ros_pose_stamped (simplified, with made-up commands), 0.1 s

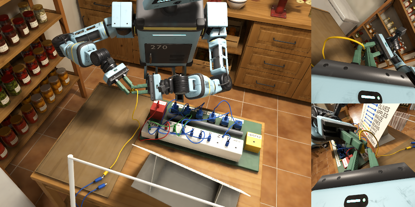R 488 -187 228, 61 67 -42, 74 -67 0, 28. L 504 -165 242, -2 -99 -17, -79 -9 61, 13. Base. Camera 1311 -75 1023, -68 0 -73, 0 100 1
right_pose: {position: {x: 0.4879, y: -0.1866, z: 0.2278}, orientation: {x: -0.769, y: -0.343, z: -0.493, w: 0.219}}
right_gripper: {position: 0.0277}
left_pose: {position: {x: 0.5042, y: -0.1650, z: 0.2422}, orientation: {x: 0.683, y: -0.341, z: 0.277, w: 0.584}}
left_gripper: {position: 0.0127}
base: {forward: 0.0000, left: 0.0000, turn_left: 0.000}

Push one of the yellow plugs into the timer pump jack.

right_pose: {position: {x: 0.4827, y: -0.1924, z: 0.2288}, orientation: {x: -0.769, y: -0.343, z: -0.493, w: 0.219}}
left_pose: {position: {x: 0.5057, y: -0.1617, z: 0.2442}, orientation: {x: 0.683, y: -0.341, z: 0.277, w: 0.584}}
left_gripper: {position: 0.0000}
